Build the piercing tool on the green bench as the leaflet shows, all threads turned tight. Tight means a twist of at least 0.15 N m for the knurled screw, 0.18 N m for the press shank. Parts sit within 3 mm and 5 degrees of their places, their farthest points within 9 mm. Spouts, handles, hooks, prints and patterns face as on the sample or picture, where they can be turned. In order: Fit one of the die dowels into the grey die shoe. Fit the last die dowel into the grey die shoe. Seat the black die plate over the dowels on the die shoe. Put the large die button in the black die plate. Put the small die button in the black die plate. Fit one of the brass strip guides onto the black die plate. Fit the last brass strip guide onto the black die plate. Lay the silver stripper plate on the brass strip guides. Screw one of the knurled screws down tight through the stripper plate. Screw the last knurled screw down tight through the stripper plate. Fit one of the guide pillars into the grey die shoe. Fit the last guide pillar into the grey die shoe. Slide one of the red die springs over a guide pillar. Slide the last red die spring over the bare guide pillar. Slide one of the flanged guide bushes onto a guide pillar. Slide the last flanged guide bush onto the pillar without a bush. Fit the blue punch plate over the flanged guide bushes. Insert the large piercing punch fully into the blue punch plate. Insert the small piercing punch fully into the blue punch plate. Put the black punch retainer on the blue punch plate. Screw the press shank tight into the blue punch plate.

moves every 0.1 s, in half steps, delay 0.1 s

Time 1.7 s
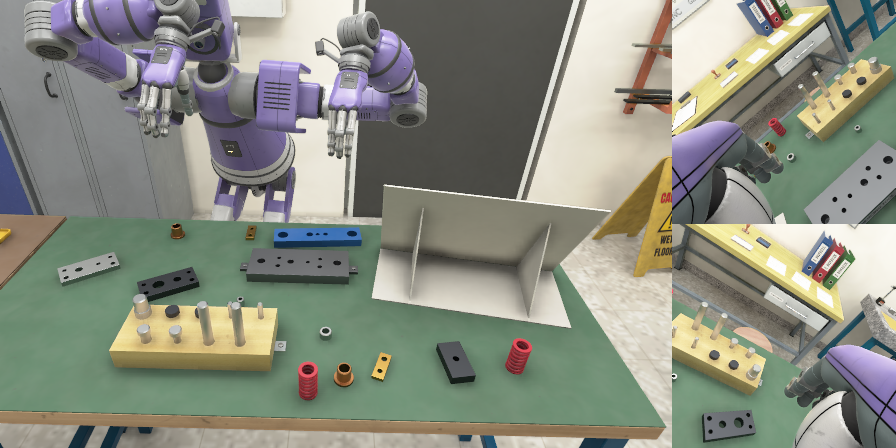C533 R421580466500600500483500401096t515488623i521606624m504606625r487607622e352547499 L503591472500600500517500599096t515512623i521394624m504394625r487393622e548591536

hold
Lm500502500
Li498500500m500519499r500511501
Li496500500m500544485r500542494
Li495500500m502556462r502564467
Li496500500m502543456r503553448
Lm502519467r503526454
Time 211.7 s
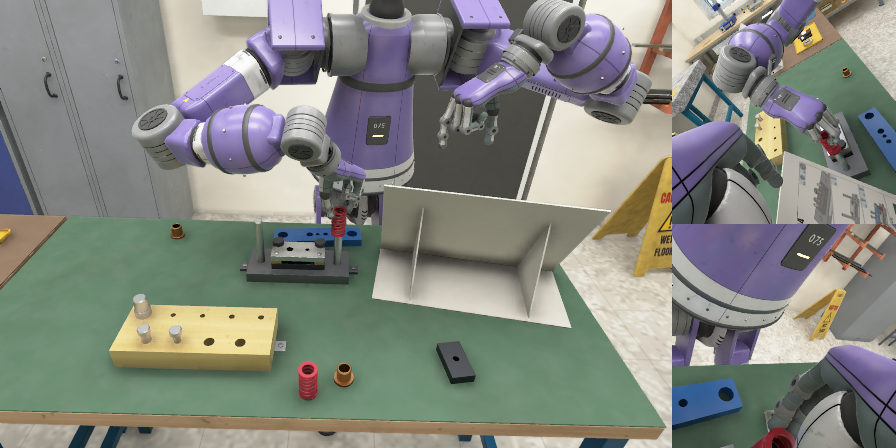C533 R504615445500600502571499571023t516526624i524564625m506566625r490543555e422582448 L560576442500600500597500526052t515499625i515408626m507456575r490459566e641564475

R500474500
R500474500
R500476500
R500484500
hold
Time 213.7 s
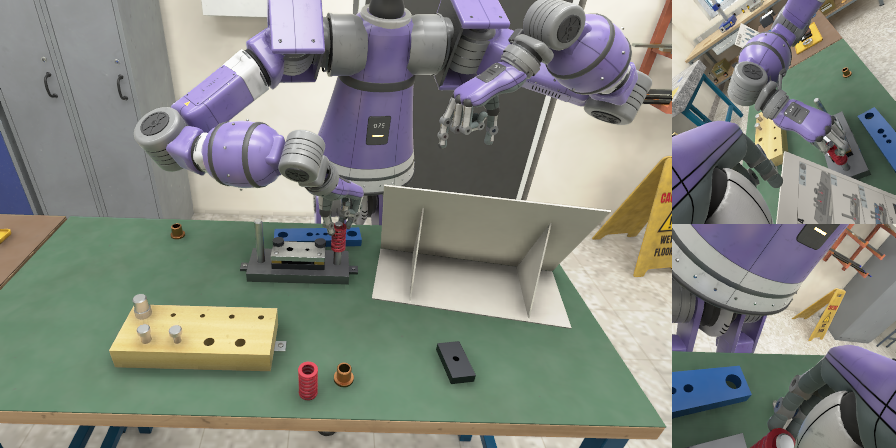C533 R505631445502600502570497571024t515526624i524563625m506566625r490543555e422586452 L560576442500600500597500526052t515499625i515408626m507456575r490459566e641564475

R500540500
R500528500
R500516500
R500510500
hold
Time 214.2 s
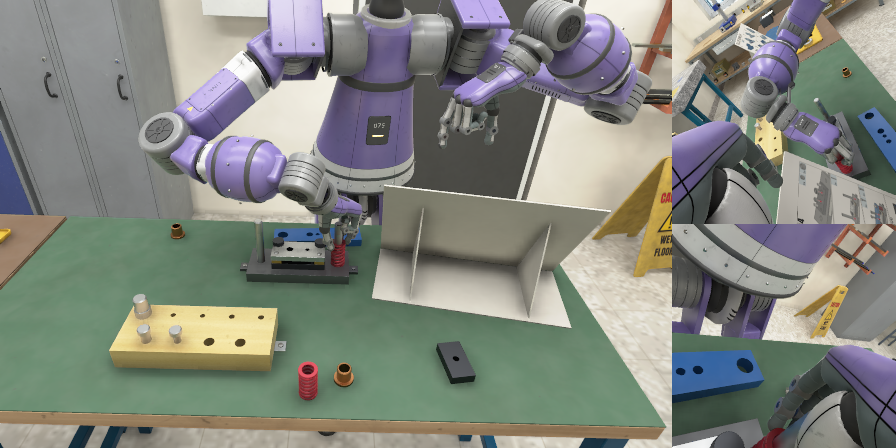C533 R505636445502600501570497571023t515526624i524563625m506566625r490543555e422588454 L561576442500600500597500526052t515499625i515408626m507456575r490459566e641564475

hold
hold
R500500500
hold
hold
hold
R500500500
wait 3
R500502500t501508499i499495499m500496499 L500522500
R500500500t500502500i500499500m500499500 L500546500
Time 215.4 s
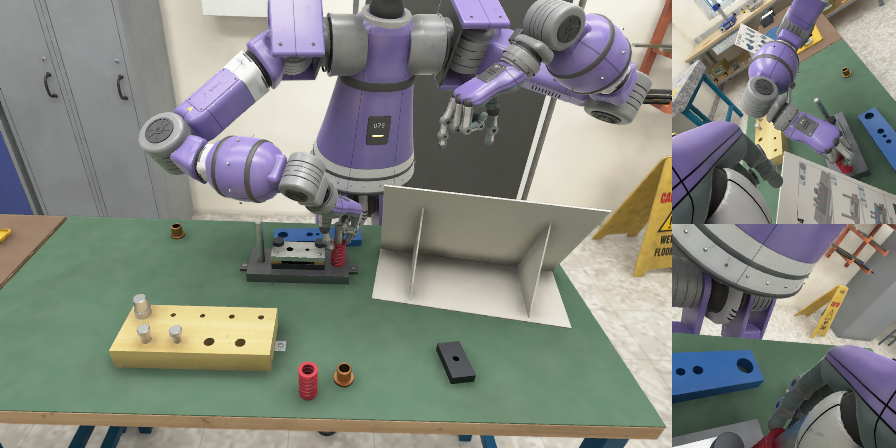C533 R505636445502600501571497571024t515526625i524564625m506566625r490543555e422588454 L560579442500600500597500526052t515499625i515408626m507456575r490459566e641564475

R500484500t500499500i500501500m500501500 L500560500
R500466498t500499500i500502500m500501500 L500564500
R500456498t500498500i500502500m500502500 L502556500
R500454500t500498500i500503500m500503500 L502544502
R500452502t500494500i500508500m500507500r500499503 L500524502
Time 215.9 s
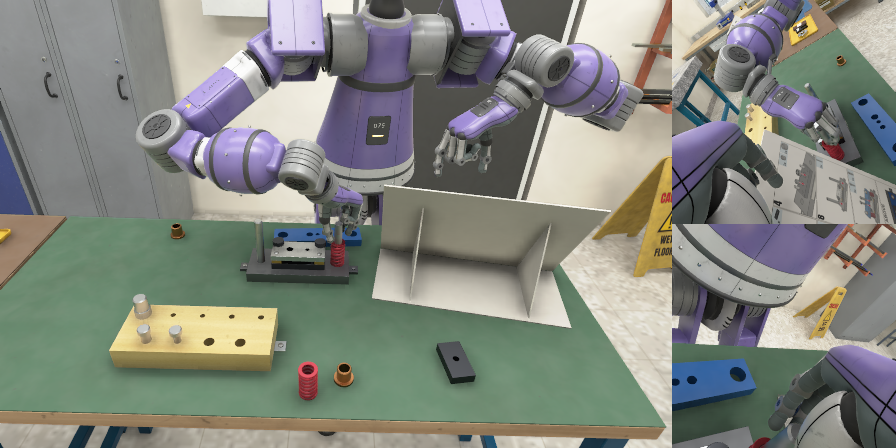C533 R505628445502600501570497571029t515523625i524566626m506568625r490543555e422585452 L561592442500600500597500526052t515499625i515408626m507456575r490459566e643570482

R497450496500502500500t500490500i500513500m500511500r500497506
R487454479500512500500t500490500i500513500m500511500r500498508
R474462459502524500500m500507500r500498506
R464476440502532502500r500500505
R456488429500536502500
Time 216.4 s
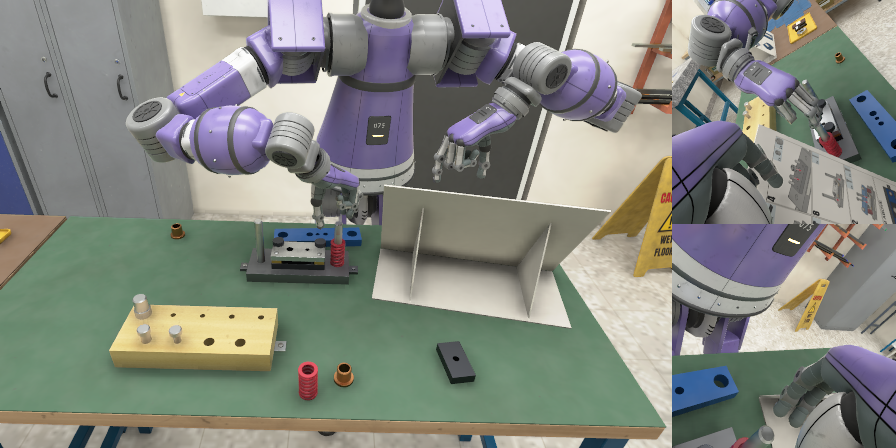C533 R499617435502600502582498557053t514513625i524581626m506581625r490540565e417578453 L561593442500600500597500526052t515499625i515408626m507456575r490459566e643571482

R454498425500538502500
R451500422500538502500
R454502423500538502500
R454504423498538502500
R454506425498536500500
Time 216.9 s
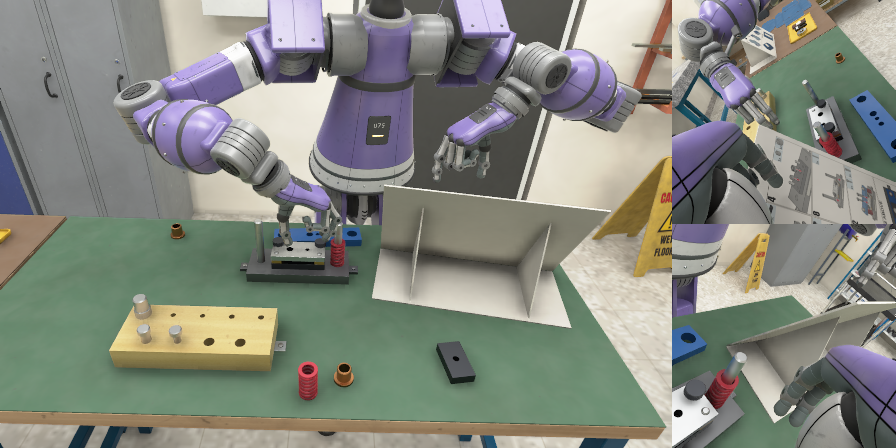C533 R486617415501600501597499525053t515512625i524581626m506581625r490541566e412573457 L561593442500600500597500526052t515499625i515408626m507456575r490459566e643571482

R452506424498538500500
R454506423498538502500
R454506425498538502500
R454508423498538502500
R454508425500538502500
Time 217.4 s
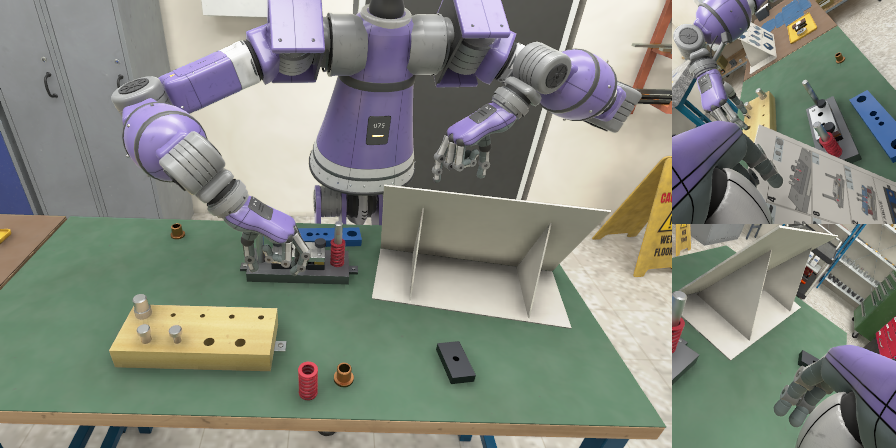C533 R475619396501600501600499493053t515512625i524581626m506581625r490541566e412572457 L561593442500600500597500526052t515499625i515408626m507456575r490459566e643571482

R458508429498534502500
R461508434498532500500e506498487
R469506448498526500500
R475506461498520502500
R487504479498512502500 L500500500
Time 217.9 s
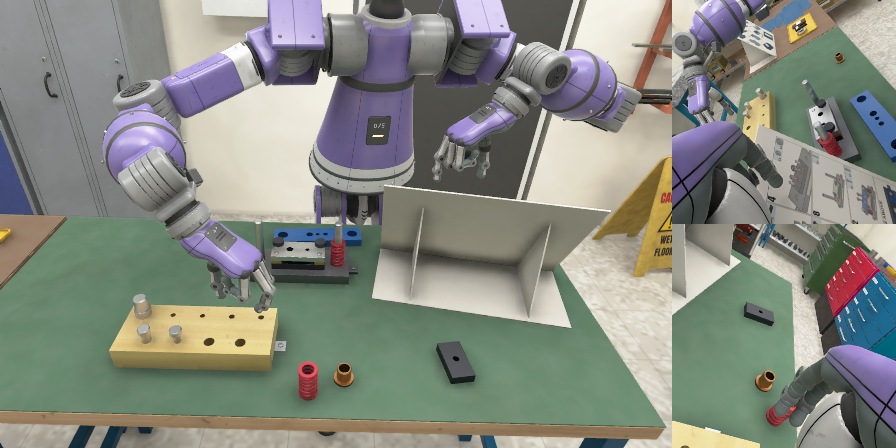C533 R465621381500600500595500467053t515512625i524581626m506581625r490541566e414572453 L561593442500600500597500526052t515499625i515408626m507456575r490459566e643571482

hold
R500498500500500500500
hold
hold
B499500500
B491502500
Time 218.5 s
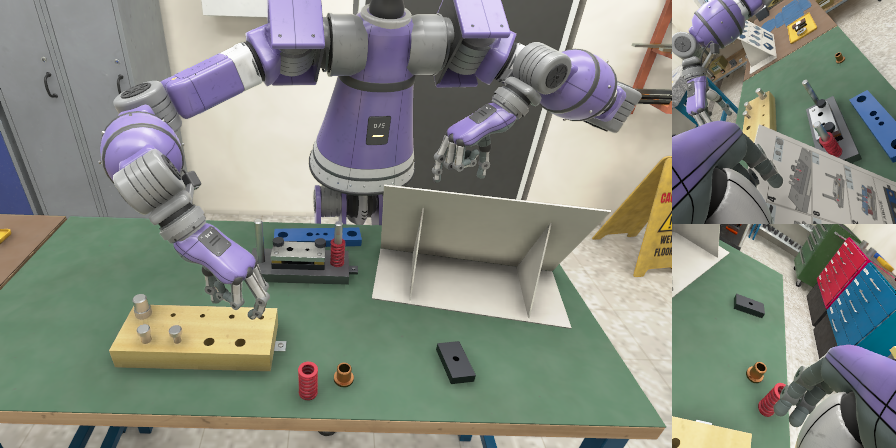C533 R465621380500600500594500465053t515512625i524581626m506581625r490541566e414572453 L561593442500600500597500526052t515499625i515408626m507456575r490459566e643571482

B477504500
R501498506 B461506500
B450508500
B447509500
B451509500
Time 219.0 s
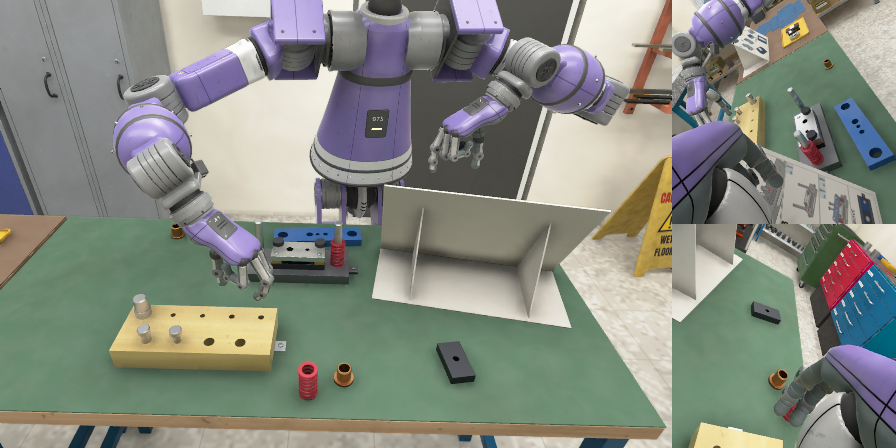C533 R464621398500600500594500465053t515512625i524581626m506581625r490541566e414572474 L560593460500600500597500526052t515499625i515408626m507456575r490459566e643571503

B462507500
B476504500
L499502494
hold
hold
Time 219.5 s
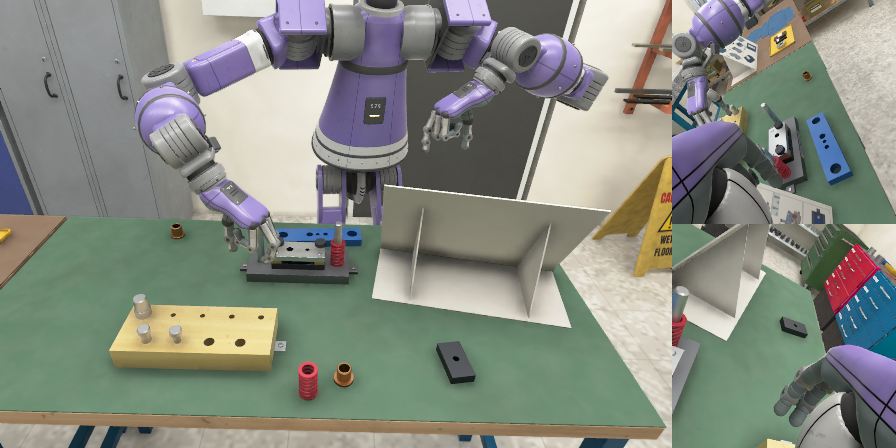C533 R464620413500600500594500465053t515512625i524581626m506581625r490541566e414572485 L560593475500600500597500526052t515499625i515408626m507456575r490459566e643571514

hold
hold
hold
hold
hold
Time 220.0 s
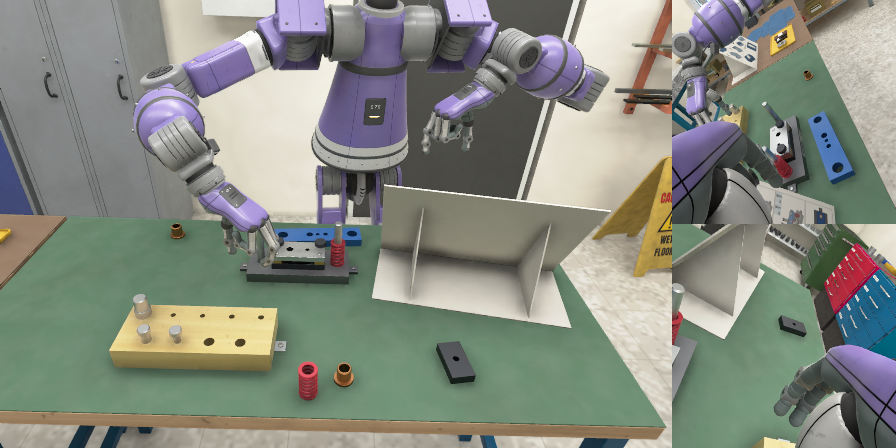C533 R465621412500600500594500465053t515512625i524581626m506581625r490541566e414572485 L560593474500600500597500526052t515499625i515408626m507456575r490459566e642571514

R514500480500514500500
R527498460500530500500
R534500449500536500500
R535502445500538500500
R533504445498538500500
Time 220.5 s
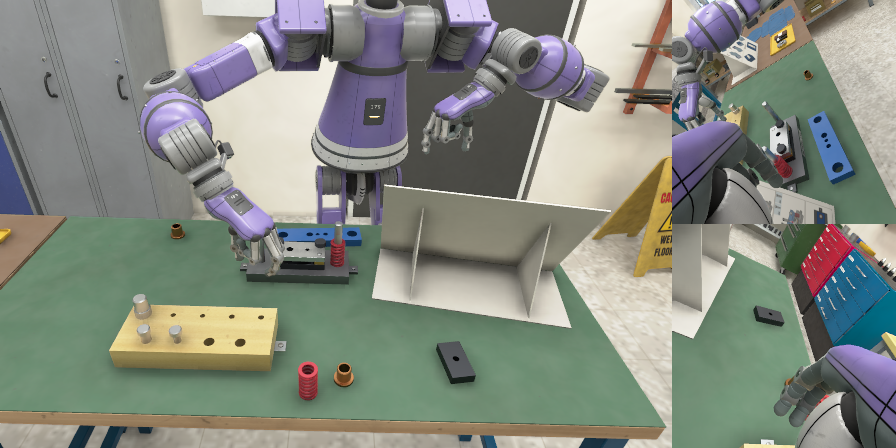C533 R471621402500600501583501444053t515512625i524581626m506581625r490541566e419575479 L560593473500600500597500526052t515499625i515408626m507456575r490459566e642571514

R535504445498540500500
R535504447498540500500
R535504447500538500500
R535506447500538500500
R533508447498538500500
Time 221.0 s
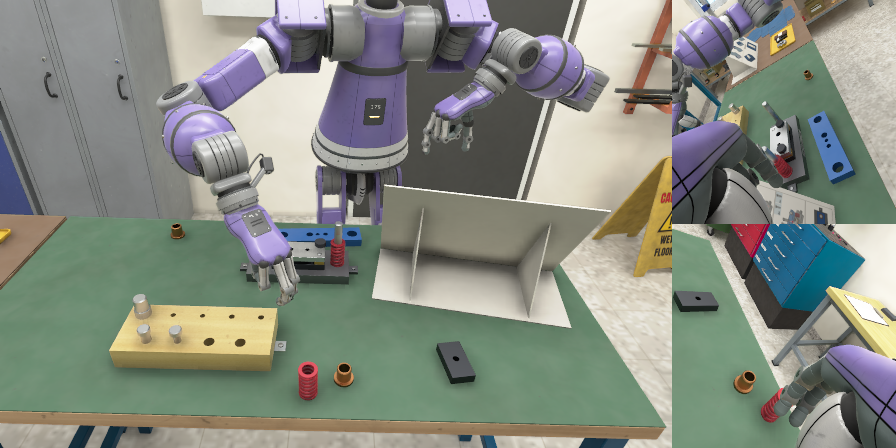C533 R479622389500600501561501420053t515512625i524581626m506581625r490541566e429579470 L560593474500600500597500526052t515499625i515408626m507456575r490459566e642571514

R533512447498540500500
R533512447498540500500
R533516447500540502500
R534520449500540502500
R530528454498538500500
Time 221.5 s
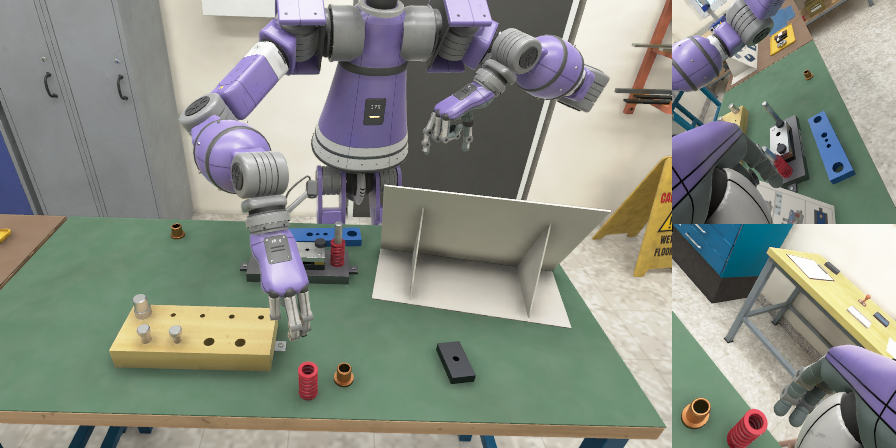C533 R489626373500600501524501403053t515512625i524581626m506581625r490541566e445582461 L560593473500600500597500526052t515499625i515408626m507456575r490459566e642571514

R527534458498536500500
R516540472500530502500
R510538485498522502500
R503526496498512500500
hold
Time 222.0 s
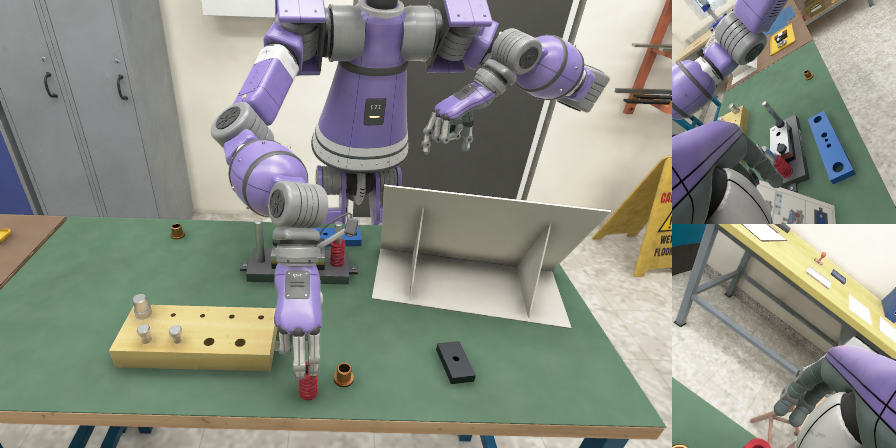C533 R494634366500600500501500400053t515512625i524581626m506581625r490541566e457584457 L560593473500600500597500526052t515499625i515408626m507456575r490459566e642571514

hold
hold
R500514498t500504500i499497500m500497500
R502526498t500506500i499495500m500495500
R502530500m500495500
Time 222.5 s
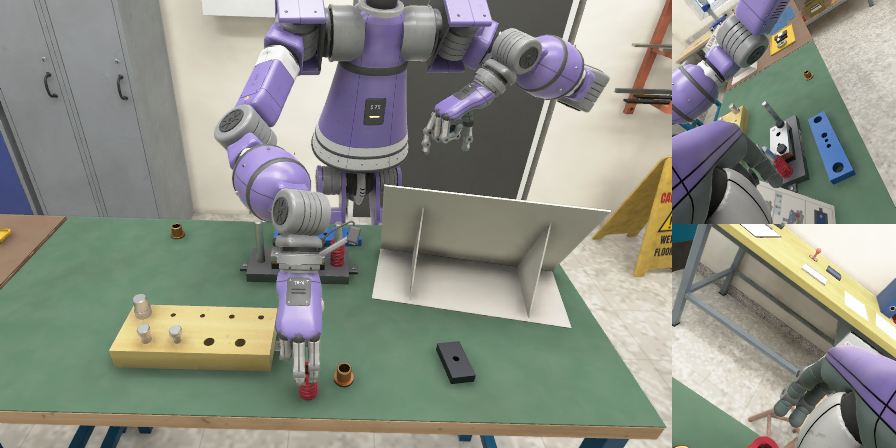C533 R494637366500600500501500400048t515515625i524579626m506578625r490541566e458585457 L560593474500600500597500526052t515499625i515408626m507456575r490459566e642571514

R500528500t500505500i500495500m500495500
R498522500t500505500i500494500m500495500
R500514500t500505500i500494500m500495500
R500506500t500505500i500494500m500495500
Rt500506500i500494500m500495500
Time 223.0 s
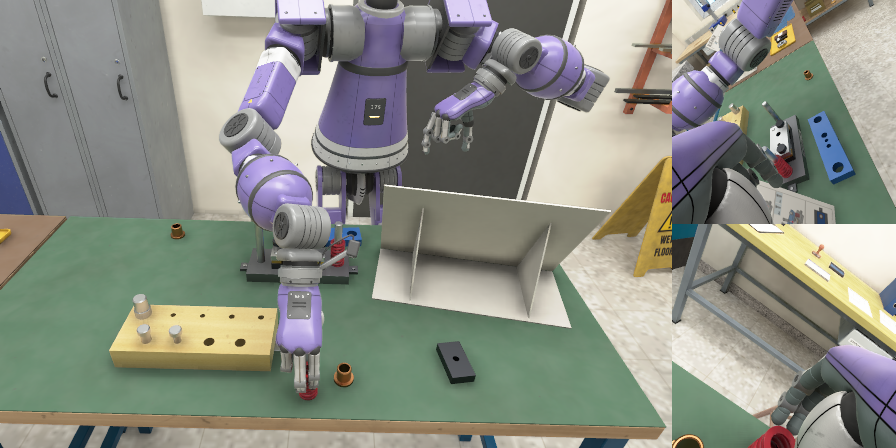C533 R494642366500600500501500400033t515522625i523570626m506571625r490541566e460586458 L560593473500600500597500526052t515499625i515408626m507456575r490459566e642571514

Rt500505500i500494500m500495500
Rt500506500i500494500m500495500
Rt500501500i500499500m500495500
Rt501505499i500497499m500499499
Rt501510497i499495498m500498498r500500499
Rt501513496i499494498m500497498r500500497
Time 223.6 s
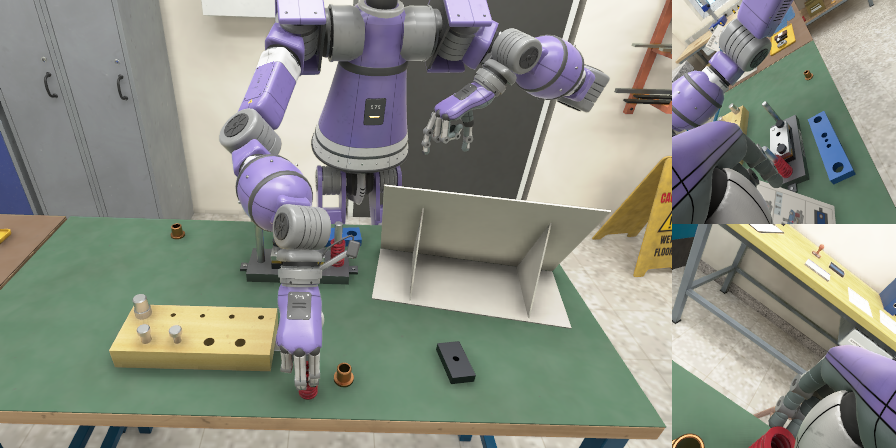C533 R494642366500600500501500400025t515526625i524566626m506566625r490541566e460586458 L560593473500600500597500526052t515499625i515408626m507456575r490459566e642571514

Rt501510498
Rt501509498r500500497
Rm500496499r500500497
Rt501510498
Rr500500497
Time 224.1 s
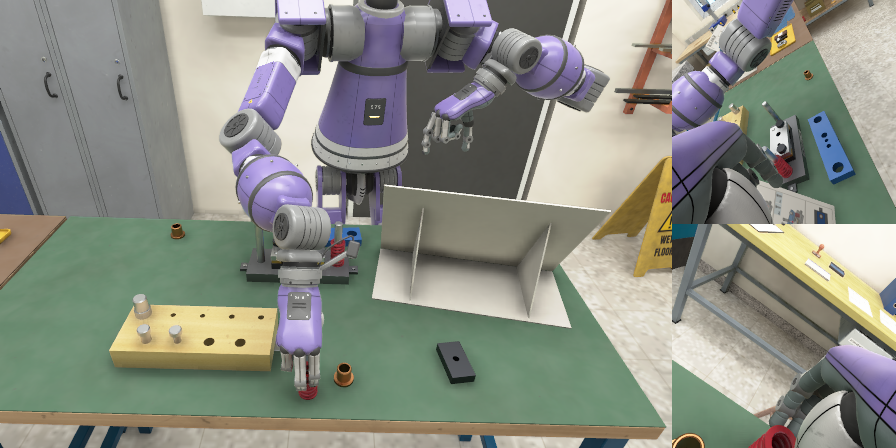C533 R494642366500600500501500400024t515527625i524566626m506566625r490541561e460586458 L560593473500600500597500526052t515499625i515408626m507456575r490459566e642571514

Rr500501497
Ri499493499
Rt501511497m500496498r500501497e513514504
Rr500501498e519524510
R502502502i499493498m500495498e521526509
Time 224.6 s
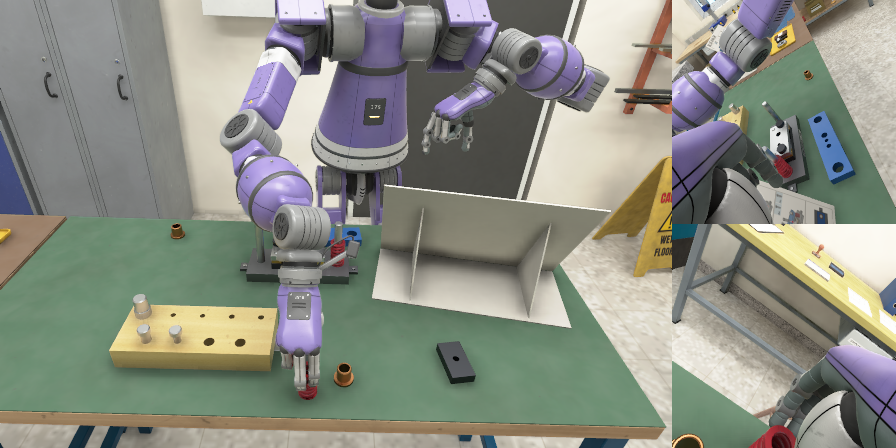C533 R494642366500600500501500400024t515527625i524566626m506566625r490542557e462589459 L560593473500600500597500526052t515499625i515408626m507456575r490459566e642571514

Rr500501499e521522509
R500500500t501512497
hold
hold
R500496500
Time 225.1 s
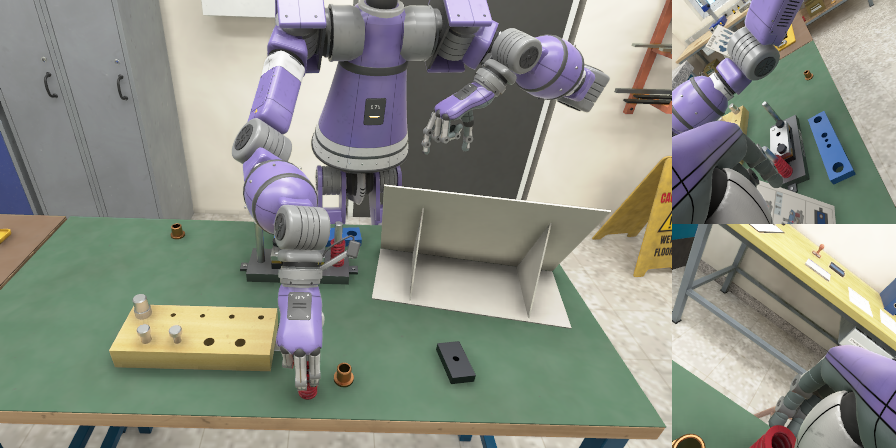C533 R494642366500600500501500400024t515527624i524566626m507566625r490543556e465592460 L560593473500600500597500526052t515499625i515408626m507456575r490459566e642571514

R499478504500498500500
R497458508500494500500
R491442523500488500500
R483436543500482500500
R474436564502478500500
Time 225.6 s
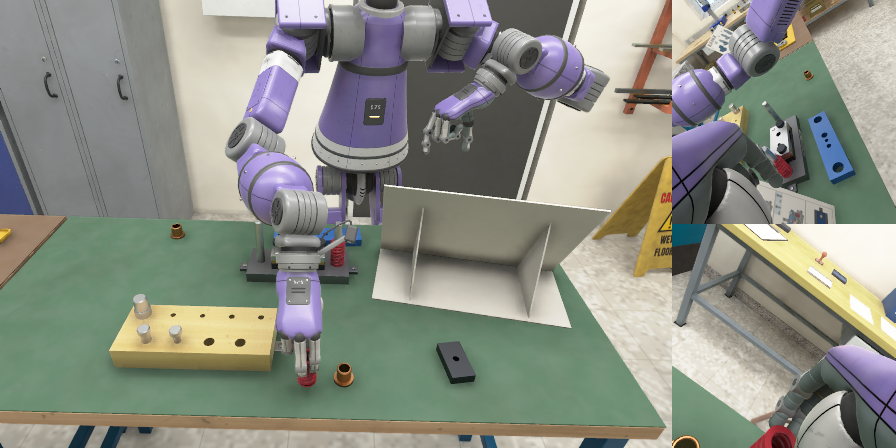C533 R492633370500600499507499400024t515527624i524566626m507566625r490543556e456592462 L560593473500600500597500526052t515499625i515408626m507456575r490459566e642571514

R468438581502474500500
R465446589502474500500
R462450596502474500500
R462454598502472500500
R462460598502472500500
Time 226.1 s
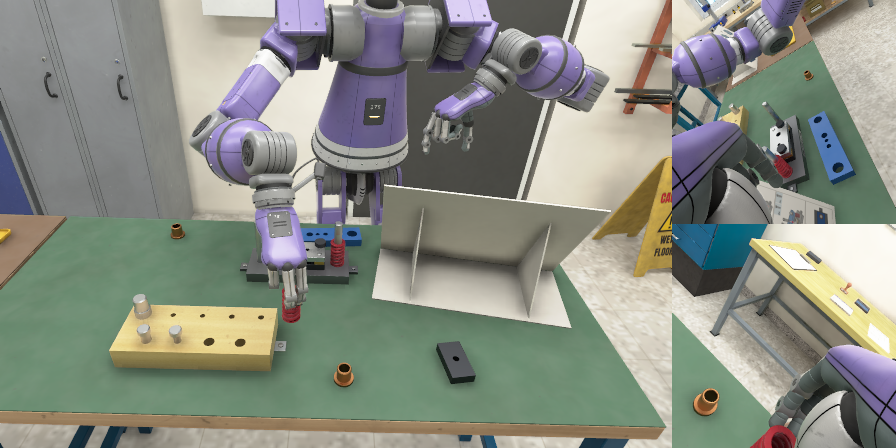C533 R484618392500600499530499404024t515527624i524566626m507566625r490543556e433592476 L560593473500600500597500526052t515499625i515408626m507456575r490459566e643571514

R461466600502474500500
R461468600502474500500
R459470602502472500500e422456579
R459474600502474498500e426444582
R462480596502476500500e430434584
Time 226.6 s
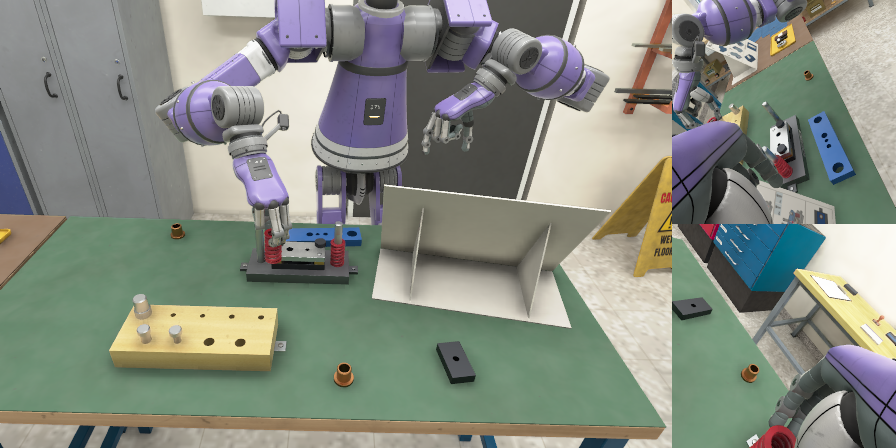C533 R473609418500600499552499415024t515527624i524566626m507566625r490543556e412582496 L560593473500600500597500526052t515499625i515408626m507456575r490459566e642571514

R467484589504476499500e452456579
R472488580502478500500e480500575
R472494576502480500500e496532577
R474506564502484500500e507538566
R479516543502490500500
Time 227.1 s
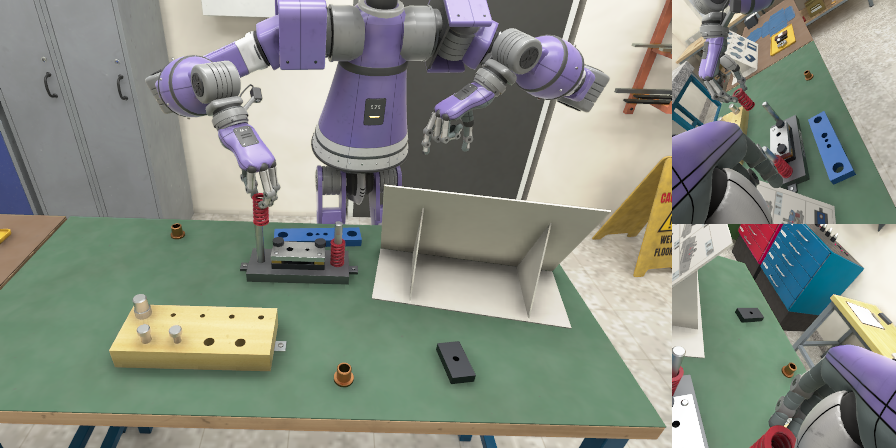C533 R465606440500600499568499427024t515527624i524566626m507566625r490543556e407582516 L560593473500600500597500526052t515499625i515408626m507456575r490459566e643571514

R489518524502494500500
R495510509
hold
R500500500
hold
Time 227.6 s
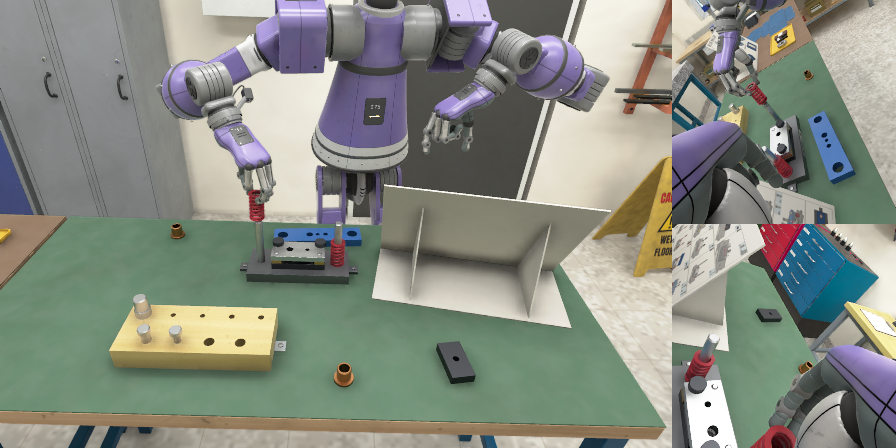C533 R463609445500600500571500429024t515527624i524566626m507566625r490543556e408584520 L560593473500600500597500526052t515499625i515408626m507456575r490459566e642571514

R500502498502500498500
R500506498503500496500
R500510498503500494500
R500512498
R500516500
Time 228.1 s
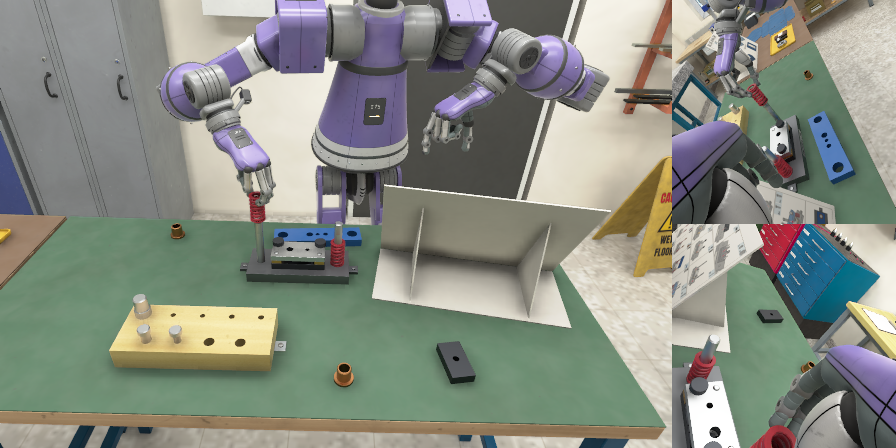C533 R463610444503600502571499429024t515527624i524566626m507566625r490543556e408585520 L560593473500600500597500526052t515499625i515408626m507456575r490459566e642571514

R500520500
R500532500
R500544500
R500556500
R500564500
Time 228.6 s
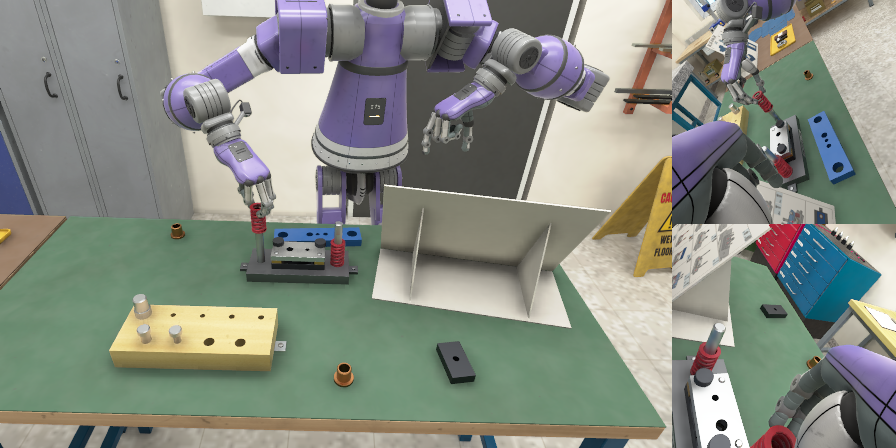C533 R463619444504600502571499429024t515527624i524566626m507566625r490543556e410589523 L560593473500600500597500526052t515499625i515408626m507456575r490459566e642571514

R500564500
R500560500
R500546500
R500534502
R500520502
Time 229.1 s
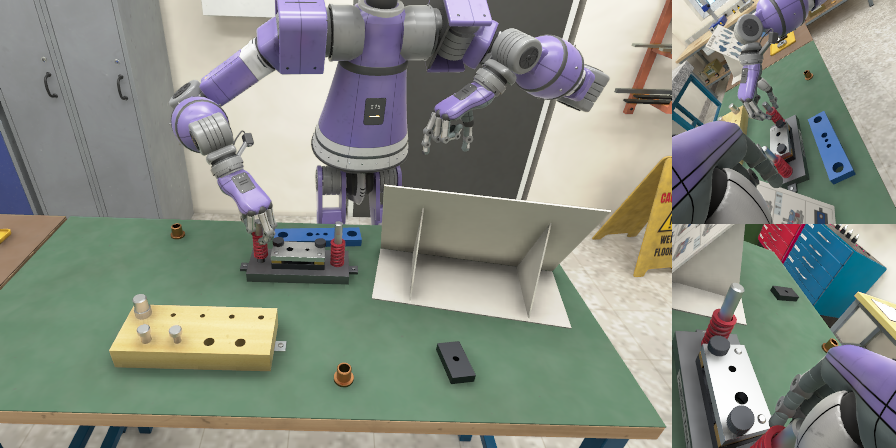C533 R463635445504600502571499429024t515527624i524566626m507566625r490543556e413593526 L560593473500600500597500526052t515499625i515408626m507456575r490459566e642571514

R500512500
R500506500
R500502500
hold
hold
Rt501506499i500496499m500498500 L502516488
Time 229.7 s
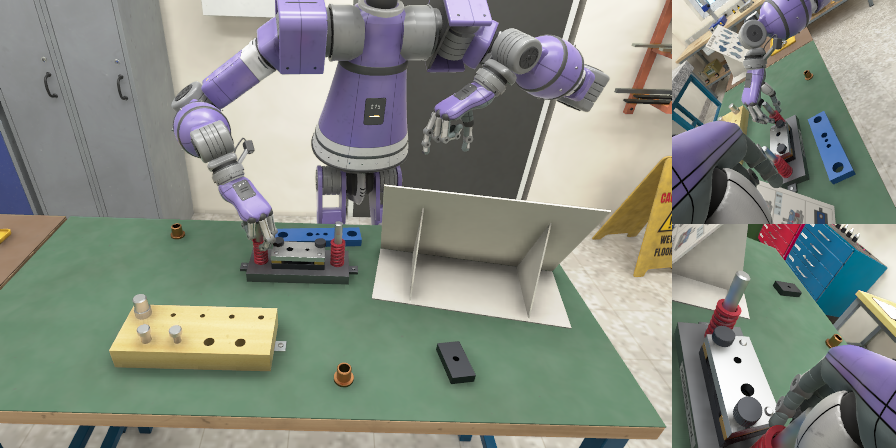C533 R463637445504600502571499429024t515527624i524566626m507566625r490543556e414594527 L560593474500600500597500526052t515499625i515408626m507456575r490459566e642571514

R500498500t501500500i500500501m500499500 L505532473
R500482500t500499500i500501500m500501500 L506544465
R500464500t500498500i500502500m500502500 L507554461
R500454500i500502499m500503499 L509564459
R500452500t500498500i500503500m500503500 L507570459
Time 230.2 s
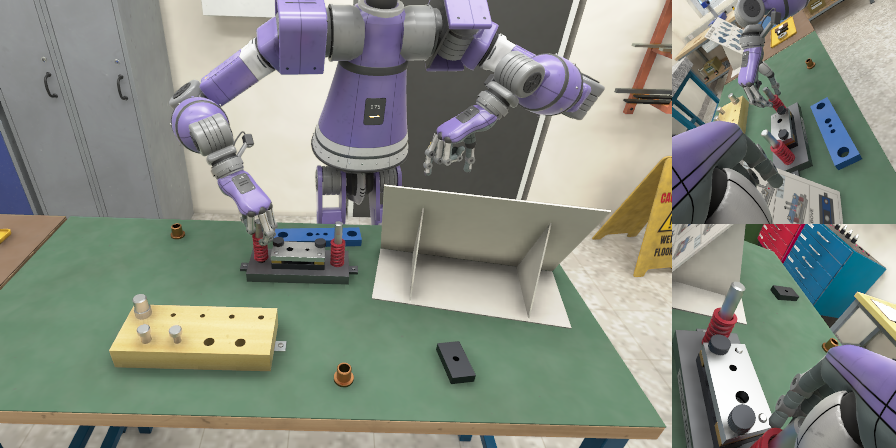C533 R463629445503600502571499429029t515524625i524568626m507568625r490543556e412592526 L562608463500600501597500526052t515499625i515408626m507456575r490459566e640577514

R500450498t500493500i500509500m500508500r500498504 L506566467
R501450496t500492500i500509500m500508501r500497506 L503558477
R515454478500504500500r500498508 L502546488
R530464454500510502500 L501534494
R543480430500514502500t500499500r500500504e504488409 L501520496
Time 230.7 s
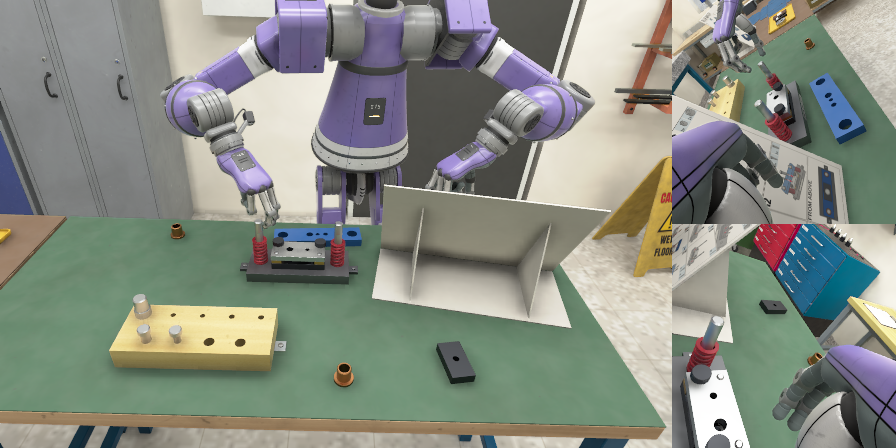C533 R467618438502600502567500426046t515516625i524578626m507577626r490540564e409586517 L563620459500600500597500526052t515499625i515408626m507456575r490459566e638582514

R553496412500518500500e529512397
R558506406500520500500i500499500e551536399
R560508403498518500500r500500501e570546404
R564516403498518500500
R564518405498518502500
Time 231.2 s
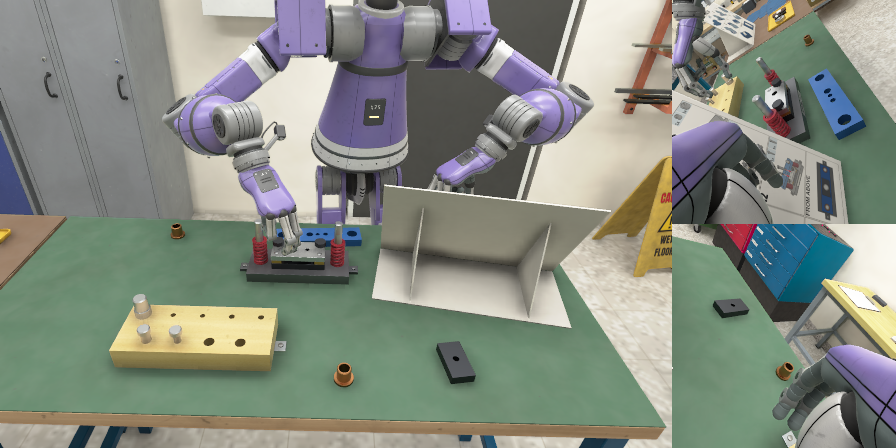C533 R481619415502600502555500417046t515516625i524577626m507577626r490540566e423594491 L563621459500600500597500526052t515499625i515408626m507456575r490459566e638583514

R563524407498518502500
R561526407498518500500
R561530409498518500500
R561534409498518502500
R559540412496518503500
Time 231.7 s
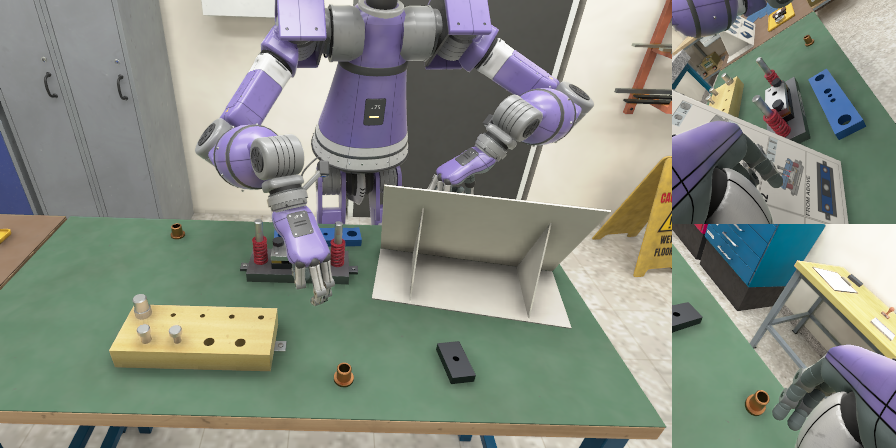C533 R497626391501600502540501409046t515516625i524577626m507577626r490540566e447598472 L563621459500600500597500526052t515499625i515408626m507456575r490459566e638583514

R558546416496518501500
R549552431498516500500
R538554449498514500500
R522552469498510500500
R512546486498506500500
